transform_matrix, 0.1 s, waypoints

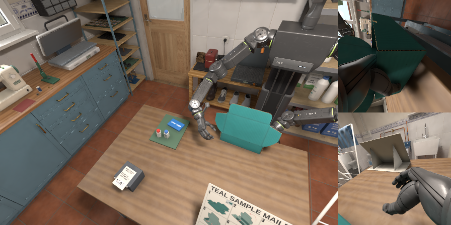R 633 -252 994, -9 81 -59, 99 15 7, 48, tips 13 9 104, 18 69 105, 3 69 105, -11 70 102, -23 72 92. L 472 13 885, 65 11 -75, -16 99 0, 10, tips 10 -28 104, 17 -50 104, 4 -52 104, -10 -54 102, -23 -54 92. Base. Camera 1258 -70 1832, -55 -43 -71, -53 84 -9
right matrix: -0.142 0.986 -0.086 0.633 0.572 0.152 0.806 -0.252 0.808 0.065 -0.586 0.994; gripper: 0.048; thumb: 0.013 0.009 0.104; index: 0.018 0.069 0.105; middle: 0.003 0.069 0.105; ring: -0.011 0.070 0.102; little: -0.023 0.072 0.092
left matrix: -0.742 -0.162 0.650 0.472 -0.120 0.987 0.108 0.013 -0.659 0.002 -0.752 0.885; gripper: 0.010; thumb: 0.010 -0.028 0.104; index: 0.017 -0.050 0.104; middle: 0.004 -0.052 0.104; ring: -0.010 -0.054 0.102; little: -0.023 -0.054 0.092
base: 0.000 0.000 0.000

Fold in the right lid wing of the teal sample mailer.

right matrix: -0.142 0.986 -0.085 0.632 0.572 0.152 0.806 -0.252 0.808 0.066 -0.585 0.994; thumb: 0.013 0.008 0.104; index: 0.017 0.070 0.105; middle: 0.003 0.070 0.105; ring: -0.011 0.069 0.102; little: -0.023 0.071 0.092
left matrix: -0.813 -0.145 0.563 0.459 -0.121 0.989 0.079 0.008 -0.569 -0.004 -0.822 0.922; gripper: 0.027; thumb: 0.012 -0.017 0.105; index: 0.017 -0.060 0.105; middle: 0.004 -0.062 0.105; ring: -0.010 -0.062 0.102; little: -0.023 -0.062 0.092
base: 0.000 0.001 0.000
